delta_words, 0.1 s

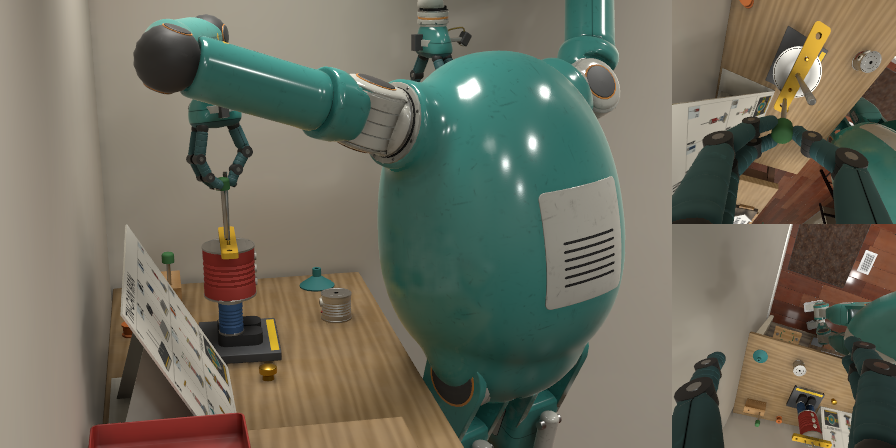R 183 365 2164, 1 100 1, 49 0 -87, 126, tips 0 -75 146, 12 74 147, -12 74 147. L -195 429 1807, 9 99 -14, 86 -1 51, 12, tips 0 15 145, 12 -15 146, -12 -14 147. Base. Camera 745, 0 27 96, 100 2 0

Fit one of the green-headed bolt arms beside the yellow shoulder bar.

R right 0 L right 1 near 2 tipaway 0 close 12t500478490i500517493m500518492 B500500500
